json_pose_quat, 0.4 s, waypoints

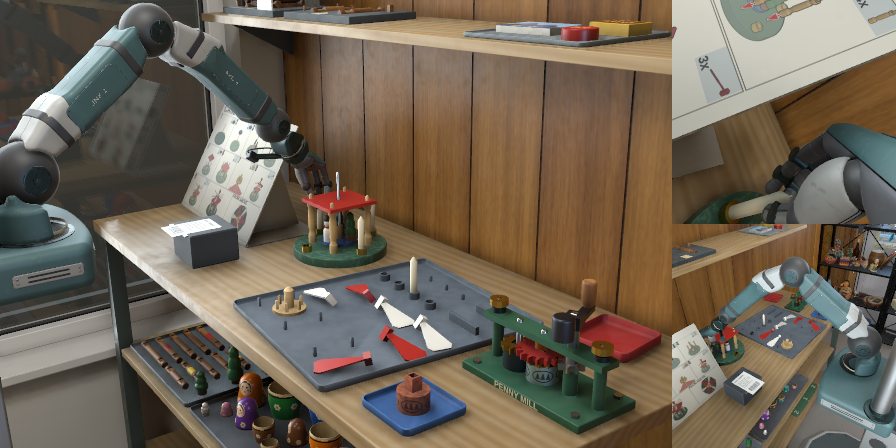R 715 157 98, 14 -16 -98, 88 46 5, 5, tips 15 37 124, 24 58 125, 6 56 125. Base. Camera -173 -1428 637, 48 82 -31, 86 -51 -3
{"arm": {"position": [0.715, 0.157, 0.098], "rotation": [0.104, 0.516, 0.849, -0.031], "gripper": 0.005, "thumb": [0.015, 0.037, 0.124], "index": [0.024, 0.058, 0.125], "middle": [0.006, 0.056, 0.125]}, "base": [0.000, 0.000, 0.000]}

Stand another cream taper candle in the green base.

{"arm": {"position": [0.713, 0.158, 0.088], "rotation": [0.103, 0.516, 0.850, -0.031], "gripper": 0.000, "thumb": [0.016, 0.050, 0.120], "index": [0.022, 0.051, 0.123], "middle": [0.006, 0.050, 0.122]}}
